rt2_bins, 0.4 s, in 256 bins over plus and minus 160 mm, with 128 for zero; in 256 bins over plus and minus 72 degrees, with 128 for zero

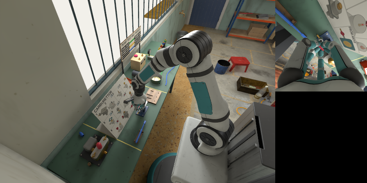R 483 -164 121, 0 0 -100, -1 -100 0, 14, tips 0 -16 146, 9 -3 146, 10 11 145, -9 11 146, -9 -3 147. Base. Camera 234 391 935, 29 -62 -73, -91 -41 -1

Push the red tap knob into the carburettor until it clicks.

0 127 129 120 129 128 128 255 127 130 126 125 128 125 126 127 127 130 126 126 130 129 125 128 128 128
